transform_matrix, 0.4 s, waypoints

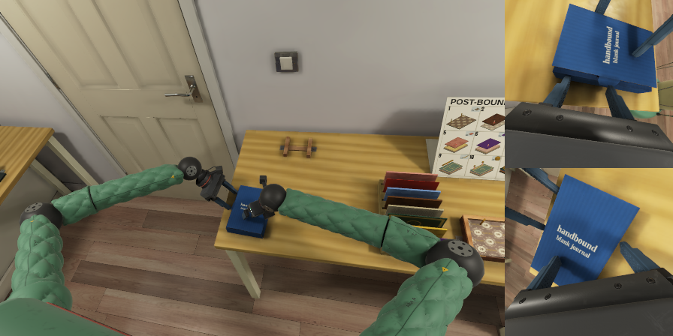R 685 48 46, 19 42 -89, 67 -72 -19, 110. L 720 175 35, -4 -64 -77, -100 0 6, 66. Base. Camera 147 -259 1098, 54 29 -79, 28 -95 -16
right matrix: 0.721 0.666 0.194 0.685 0.555 -0.721 0.415 0.048 0.416 -0.192 -0.889 0.046; gripper: 0.110
left matrix: 0.037 -0.998 -0.043 0.720 -0.772 -0.001 -0.636 0.175 0.635 0.057 -0.771 0.035; gripper: 0.066
base: 0.000 0.000 0.000

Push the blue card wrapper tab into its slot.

right matrix: 0.737 0.654 0.172 0.685 0.534 -0.719 0.445 0.048 0.415 -0.236 -0.879 0.048
left matrix: 0.151 -0.982 -0.111 0.720 -0.804 -0.056 -0.592 0.172 0.575 0.179 -0.798 0.039
